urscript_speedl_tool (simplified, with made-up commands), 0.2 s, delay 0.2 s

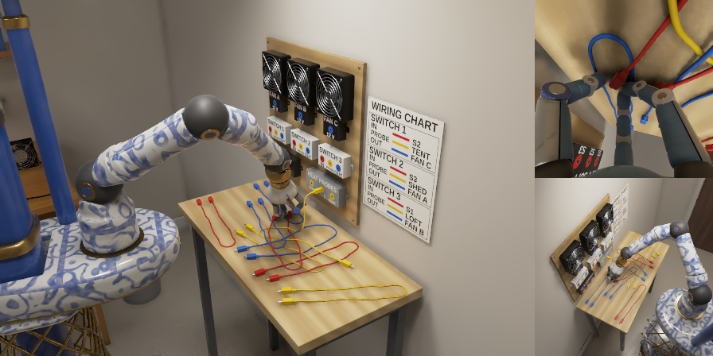R 22 754 1303, 9 90 44, -99 4 12, 17, tips 0 -34 147, 6 3 146, -8 4 147. Base. Camera 771, -2 44 90, 100 4 0

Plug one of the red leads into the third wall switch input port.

speedl(in_tool([0.030, 0.003, -0.016, 0.00, 0.00, 0.00]), a=5)
rq_move(224)
set_thumb([0.000, 0.000, 0.000])
set_index([0.000, 0.000, 0.000])
set_middle([0.000, 0.000, 0.000])
set_base([0.000, 0.000, 0.00])
